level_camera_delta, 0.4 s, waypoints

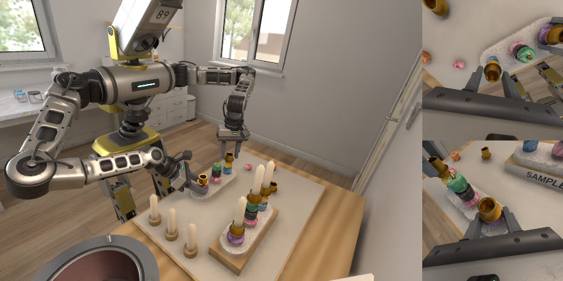R 5 503 594, 78 61 14, 17 0 -98, 45. L 105 438 712, 0 100 0, -99 0 -15, 43. Base. Camera 1372, 4 47 88, 100 -7 0

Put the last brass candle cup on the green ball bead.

R500501500500500500490 L504479499500453500500 B500500500
